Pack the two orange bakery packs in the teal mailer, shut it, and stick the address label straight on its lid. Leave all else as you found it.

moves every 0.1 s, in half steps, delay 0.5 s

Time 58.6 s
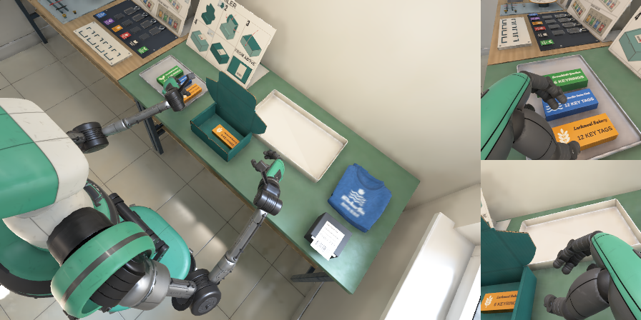C564 R537697349461564566586500551037t515521625i523573625m506573625r490540566l478539560e491712246 L459723444536578550574508433053t515488624i524419625m507419625r490460566l479461560e386712369

L509526513500502500500m500499500
L505524509
L503522506
L503520503
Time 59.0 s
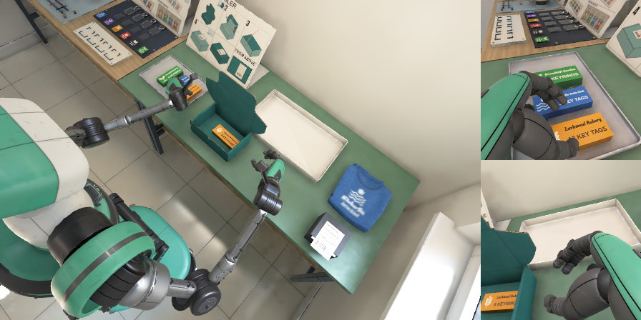C564 R537697349461564566586500551037t515521625i523573625m506573625r490540566l478539560e491712246 L463729449536578550574509433045t515482624i524422625m506422625r490460565l479461559e387708373

L501516501
L501512501
L500512503m499500500
hold
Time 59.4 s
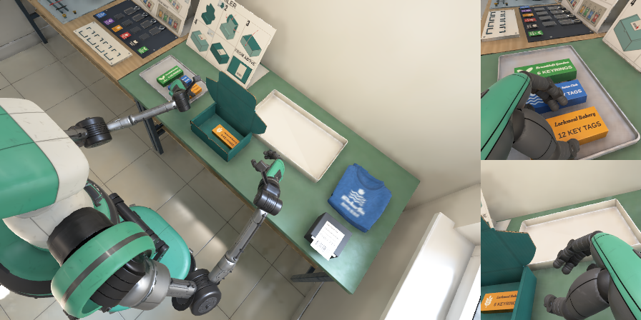C564 R537697349461564566586500551037t515521625i523573625m506573625r490540566l478539560e491712246 L464734451537578550574509433048t515485624i524422625m507421625r490460566l479461560e389708372

hold
Lm498499501
hold
Lt499498500i500502500m500502500
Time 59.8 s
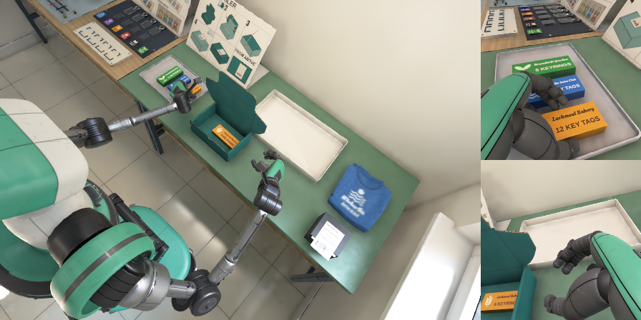C564 R537697349461564566586500551037t515521625i523573625m506573625r490540566l478539560e491711246 L465736452536578551573510433048t515485624i524422625m508422625r490460566l479461560e390708372

Lt499495500i500505500m501505500
Lm501505500
Lt499500500i500505500m500505500
Li500499500m500506500
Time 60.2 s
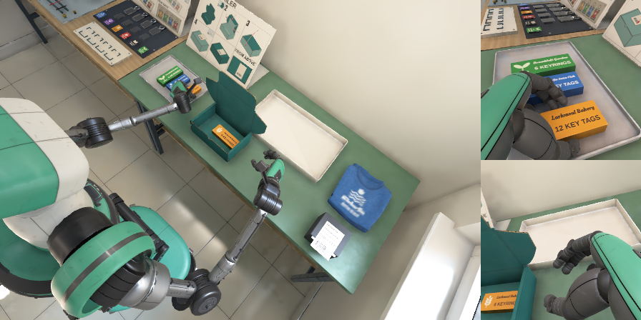C564 R537697349461564566586500551037t515521625i523573625m506573625r490540566l478539560e491712246 L465737452536578550573509433048t516485624i524422625m506421626r490460566l479461560e390708372

Li500499500m500506500
Lt500494499i500502499m500501499l500500499
Lt500488498i499505499m500502498r500500498l500500498
Lt500484498i499507499m499504498r500500497l501500497
Lt500486498m499506498
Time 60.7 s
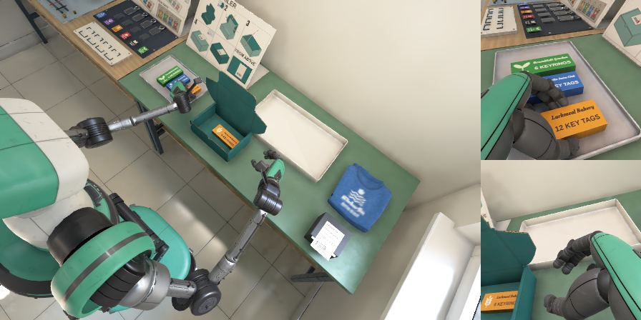C564 R537697349461564566586500551037t515521625i523573625m506573625r490540566l478539560e491712246 L465737452536578550573509433042t516484625i524426625m506427626r490460566l479461560e390708372

Lr500500497l501499497
Lr500500497
Lr500500497l500500498
L500494497r500500497l500500498
L499484496
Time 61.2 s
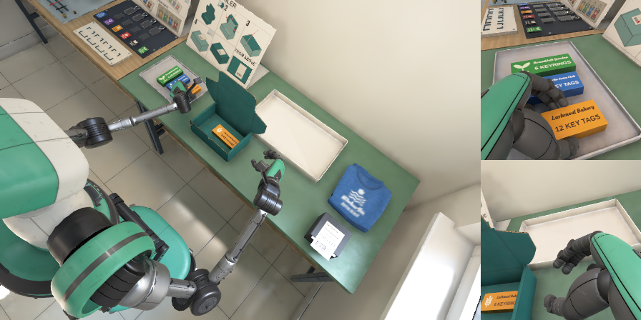C564 R537697349461564566586500551037t515521625i523573625m506573625r490540566l478539560e491712246 L465737452536579550573509433040t516482624i523427625m506428625r490460564l479461558e390708372

L495468494500502500500t500491499i500505500m500504499r500500497l500499498
L492456488500506500500l500499498
L490444480500514500500r500499498l500499498
L486436470500524500500i500504499r500499498e450510510
L487438458499536499500t501489498i500505499l500499499e434512511
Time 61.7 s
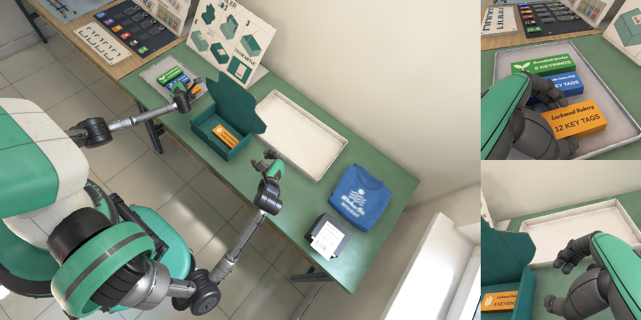C564 R537697349461564566586500551037t515521625i523573625m506573625r490540566l478539560e491712246 L465736452536579550573509433039t515482624i523427625m506428625r490460561l479460555e390708372

L488444451499548499500t501488498m500505499r499499499e424510509
L493458447500558500500t501486498i499506499m500506499e417506507
L500470446500564500500t501487498r499498499e417500507
L510480445499564499500m500506498e427494509
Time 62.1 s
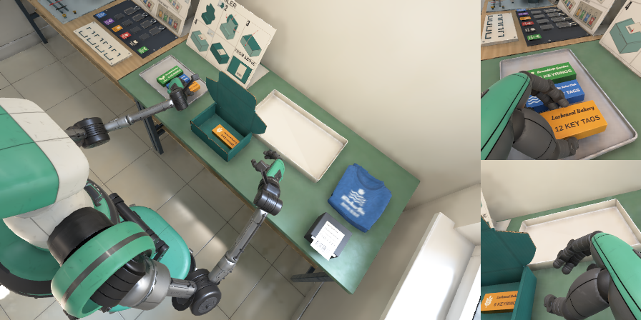C564 R537697349461564566586500551037t515521625i523573625m506573625r490540566l478539560e491712246 L463728449539579548570509429040t515482624i524427626m506428625r490460558l479459552e386709372

L520486444499564499500e441488512
L538490444499562499500e465486515
L558494445499560499500e495484518
L577496442499556499500e522486518
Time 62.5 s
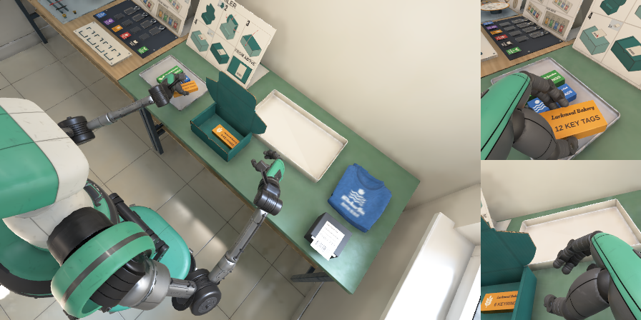C564 R537697349461564566586500551037t515521625i523573625m506573625r490540566l478539560e491711246 L461715436554579529537509407039t515482624i524427625m506428626r490458556l478458551e366711375

L590500441499554499500e543486518
L592502441499550499500e554488516
L589502444499544499500e559488512
L583504449499536499500e561488505
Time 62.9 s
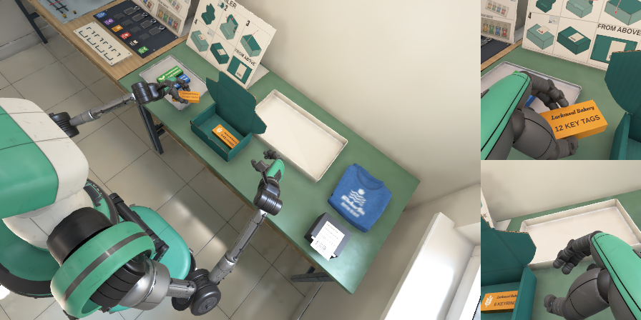C564 R537697349461564566586500551037t515521625i523573625m506573625r490540566l478539560e491712246 L468713423561579502491509401039t515482624i523427625m506428625r490457556l478458551e359708378

L576506453500528497500e559490500
L566510457500522497500
L557512462499518499500
L544506474499512499500
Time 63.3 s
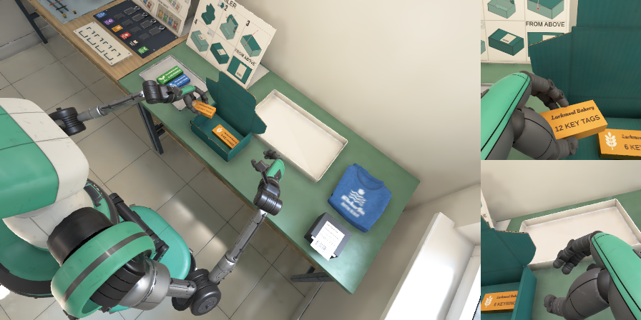C564 R537697349461564566586500551037t515521625i523573625m506573625r490540566l478539560e491712246 L484713411558579480458509410039t515482624i523427625m506428625r490457556l478458551e366706380

L529504482500508500500
L515502489t502489498m500505499
Lt502491499i500505499m500504499
hold
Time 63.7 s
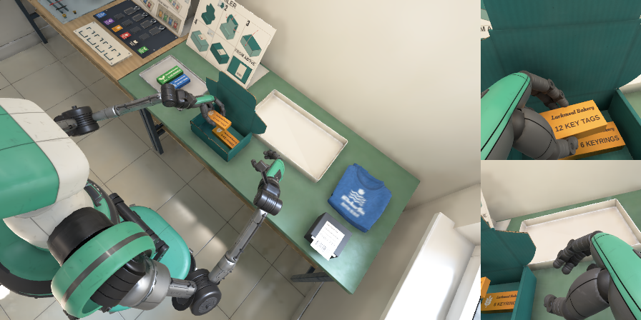C564 R537698349461564566586500551037t515521625i523573625m506573625r490540566l478539560e491712246 L500715400552579468438509422039t515482624i523427625m506428625r490457556l478458551e378704381

Lt501491499
hold
L499506499
L500518497
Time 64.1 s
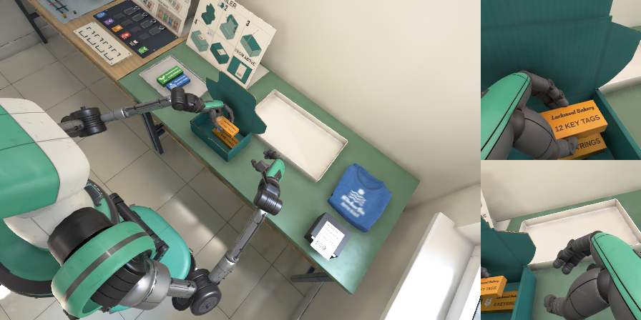C564 R537697349461564566586500551037t515521625i523573625m506573625r490540566l478539560e491712246 L507716395550579464433508426039t515482624i523427625m506428625r490457556l478458551e385703380

L502532496500502500500
L502542493
L500546494
L499542496
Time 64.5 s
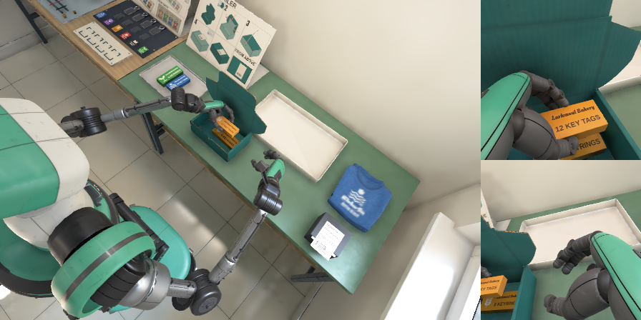C564 R537697349461564566586500551037t515521625i523573625m506573625r490540566l478539560e491712246 L507716395550579464433509426040t516482625i524427625m506428625r490457556l478458551e385703380

L499532499
L500524500
L500514500
L500508500
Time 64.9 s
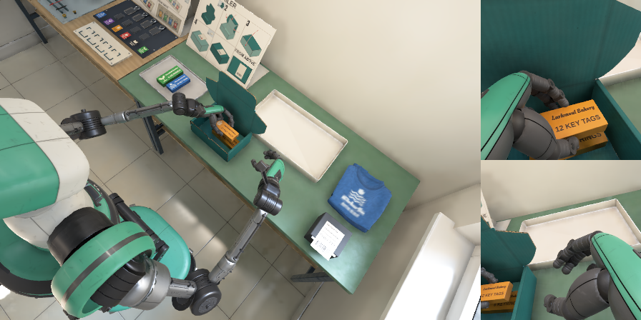C564 R537697349461564566586500551037t515521625i523573625m506573625r490540566l478539560e491712246 L507724394550579463432508427040t516482625i524427625m506428625r490457556l478458551e384705378

L500504500
hold
Lt500489498
Lt501488498i499506499m500505499
